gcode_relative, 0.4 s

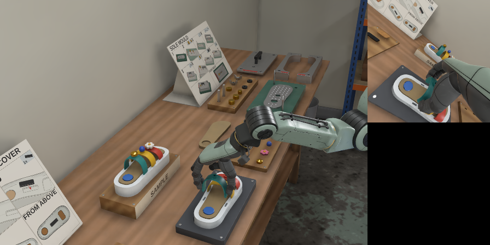R 461 496 104, 0 -1 -100, 97 23 0, 68, tips 19 13 149, 31 100 150, 8 100 149, -14 51 68. Base. Camera -125 1301 879, 57 -66 -49, -77 -64 -4

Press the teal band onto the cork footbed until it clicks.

G91 G1 X-0.6 Y2.2 Z-11.0 A0.0 B0.0 C0.0 S53.7
